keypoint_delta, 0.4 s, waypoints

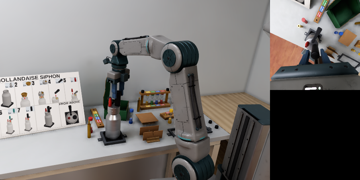R -51 442 1010, 0 100 0, 60 0 80, 38. Base. Camera 689, 3 38 93, 100 -7 0

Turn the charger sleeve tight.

R510454497466496464503503535 B500500500
